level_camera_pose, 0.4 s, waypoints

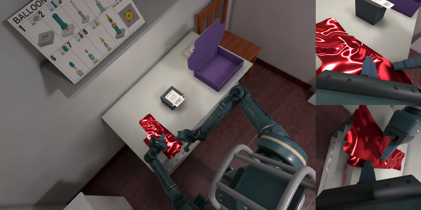R -126 1231 351, -71 70 13, -69 -72 12, 0. L -209 1231 376, 27 60 75, 94 0 -34, 0. Base. Camera 1247, -18 88 43, 98 20 0
R468808338429570513431428512000 L448808344527560575594500466000 B500500500

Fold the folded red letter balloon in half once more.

R470809334430570516432429515000 L449808343527561575594500466000
